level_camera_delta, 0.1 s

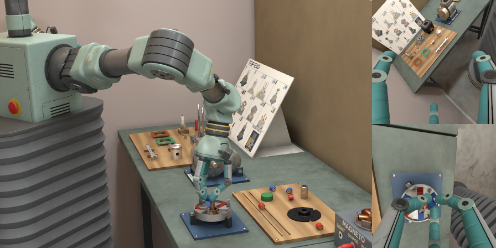R 29 575 1358, -20 95 -24, -96 -14 25, 11, tips 0 -13 146, 10 6 145, -13 9 146. L -411 361 2030, 73 66 -16, -21 0 -98, 142, tips 0 82 147, 71 -41 147, -71 -41 147. Base. Camera 669, -1 28 96, 100 4 0

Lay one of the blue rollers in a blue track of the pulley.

R494512508502507500489t500503499i501500500m503497498 L500500500500500500500 B500500500
